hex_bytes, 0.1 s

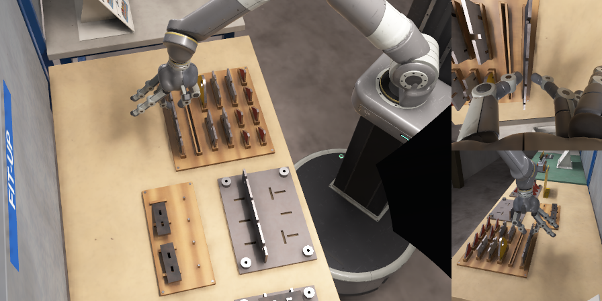R -113 1372 1015, -11 99 -3, -97 -11 -23, 16, tips 0 -20 175, 30 125 157, 0 19 178, -30 116 164. Base. Camera 1477, 2 85 53, 100 -3 0

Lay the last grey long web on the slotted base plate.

7F77FA8A5800800800E49800800800800800800800800800800800800800800800
